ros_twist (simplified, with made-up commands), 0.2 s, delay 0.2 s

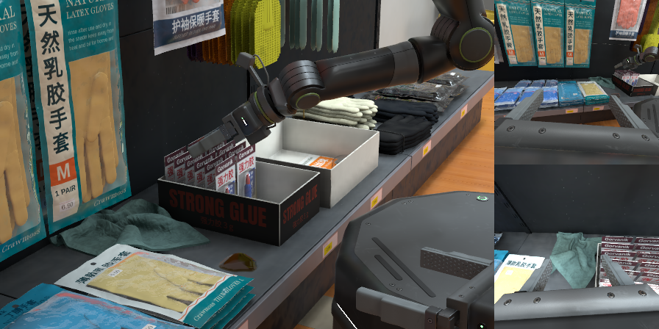R 396 -341 187, 73 -40 -55, -52 -85 -7, 83. L 355 337 263, 55 -83 -7, -84 -55 -4, 110. Camera 682 940 632, -26 -90 -35, -96 28 -1

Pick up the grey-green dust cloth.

right_twist: {linear: {x: 0.162, y: -0.011, z: -0.122}, angular: {x: -0.05, y: 0.23, z: -0.18}}
right_gripper: {position: 0.080}
left_twist: {linear: {x: 0.000, y: 0.000, z: 0.000}, angular: {x: 0.00, y: 0.00, z: 0.00}}
left_gripper: {position: 0.110}
